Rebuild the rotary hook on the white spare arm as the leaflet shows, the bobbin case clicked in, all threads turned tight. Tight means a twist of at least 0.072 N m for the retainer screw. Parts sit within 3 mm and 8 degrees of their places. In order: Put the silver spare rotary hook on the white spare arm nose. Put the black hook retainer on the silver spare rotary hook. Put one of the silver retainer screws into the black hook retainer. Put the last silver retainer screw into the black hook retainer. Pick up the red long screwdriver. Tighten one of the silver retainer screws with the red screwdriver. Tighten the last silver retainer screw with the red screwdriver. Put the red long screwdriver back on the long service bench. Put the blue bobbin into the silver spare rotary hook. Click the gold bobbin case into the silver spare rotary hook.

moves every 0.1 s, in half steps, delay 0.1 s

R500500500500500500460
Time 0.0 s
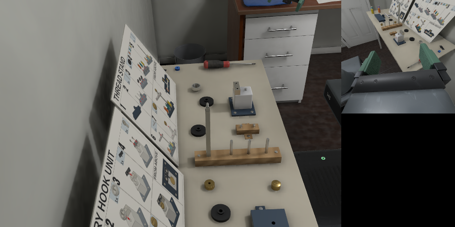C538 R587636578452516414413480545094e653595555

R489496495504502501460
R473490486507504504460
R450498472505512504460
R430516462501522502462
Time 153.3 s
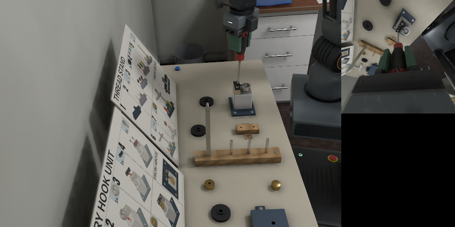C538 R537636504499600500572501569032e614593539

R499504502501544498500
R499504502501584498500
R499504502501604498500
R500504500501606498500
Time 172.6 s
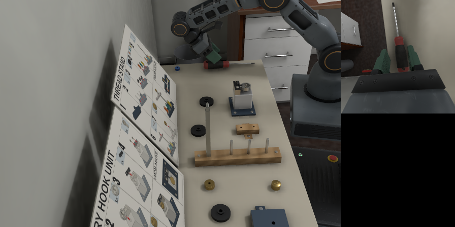C538 R527682572567574503504500400044e572616556

R460480507501438498500
R455494509502426499500
R453500509502420499500
R453502509502418499500
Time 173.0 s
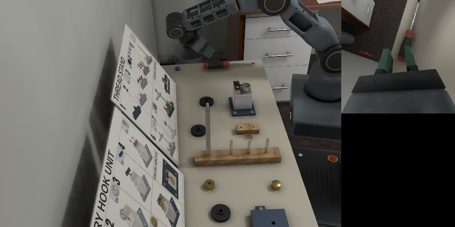C538 R518678574559574534550500414031e570617551

R456504508502418499500
R456504506502418501500
R455502505502416501500
R455502503504418501500
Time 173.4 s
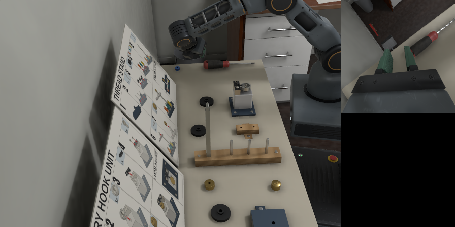C538 R508679575528572563591500460031e573614545

R454504501503420503500
R452504500501418502500
R450506499502418501500
R451506498502422501500
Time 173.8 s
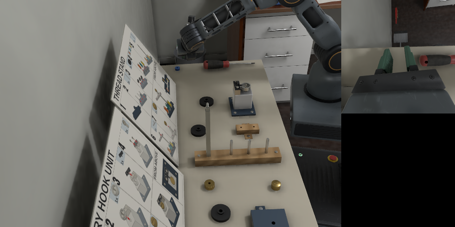C538 R498680576486571569598500520031e580608544

R454508494501430502500
R459510496501440502500
R467514498499454502500
R477516499499470502500
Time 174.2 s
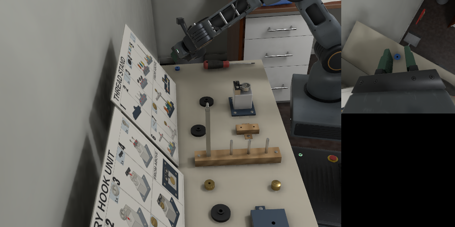C538 R488682575455570555576499565031e585605546

R488512498499484502500
hold
hold
hold
R498512501
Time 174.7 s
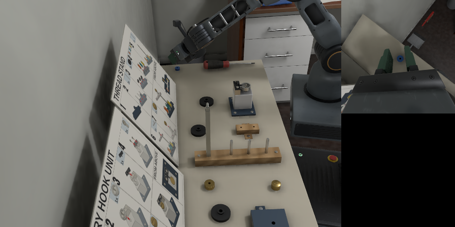C538 R486684574449570549569500572031e584605547

R496524501
R494528498
R497524497
R498518499
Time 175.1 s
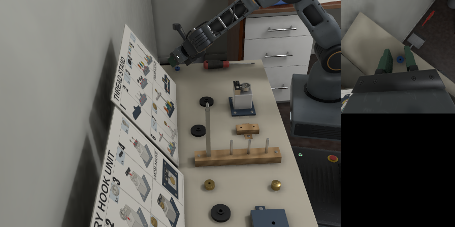C538 R485688574449570549569500572031e582607547

R500512500
R500506500
hold
hold
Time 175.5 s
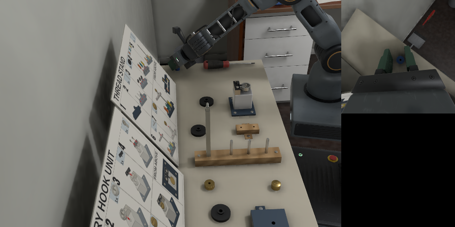C538 R485691574449570549569500572031e581608547

R500500500500500500494
hold
hold
R500500500500500500494
R500500500500500500494
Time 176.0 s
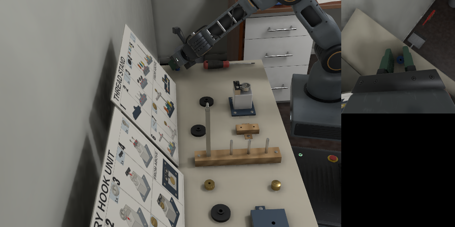C538 R484691574449570549569500572022e581608547

R500500500500500500494
hold
hold
R502500501500500500494
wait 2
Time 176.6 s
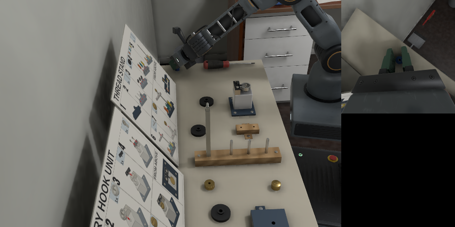C538 R485691574449570549569500572019e581608547

hold
R499490502
R501476498
R515458484500498500500
R533442466500494500500
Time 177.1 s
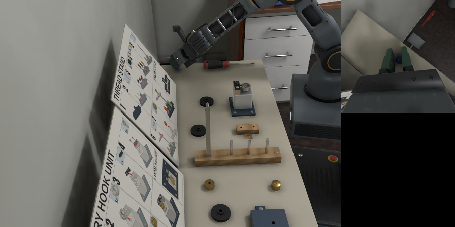C538 R485688574449570549569500572019e582607547

R554438447500490500500
R568442433501486498500
R577448425501484498500
R580454422498482499500
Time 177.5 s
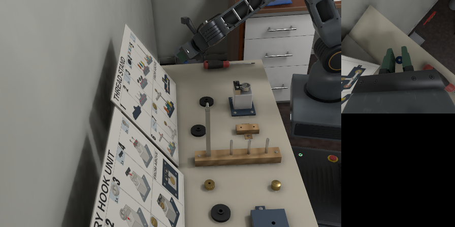C538 R495675563445570546564500577019e597598544

R583460419498480499500
R583464419501478498500
R584468417501478498500
R584474415498478499500
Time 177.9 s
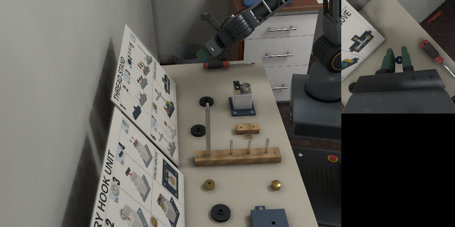C538 R513666546439570537552500586019e618593543

R585478413498478499500
R587482413501478498500
R587488413501480498500
R586496415499482498500
